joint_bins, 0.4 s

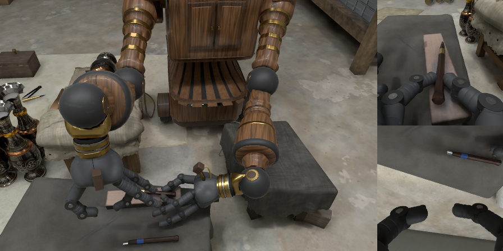R joints 60 8 64 6 -107 -108, 758 -305 174, 29 0 -96, -25 97 -8, 28, tips 0 -24 129, 23 103 129, 0 22 131, -23 101 131. L joints 51 -18 31 61 -82 -9, 637 -188 44, -16 -94 -32, -98 19 -8, 6, tips 0 12 145, 23 -78 145, 0 -11 146, -23 -79 145. Torso joints 120. Camera 1058 -163 684, -73 6 -68, 8 100 0

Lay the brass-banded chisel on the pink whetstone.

128 128 128 128 128 128 57 128 128 128 128 128 128 128 128 128 128 128 128 130 128 122 129 130 124 0 128 128 128 128 128 128 128 128 128 128 128 128 128
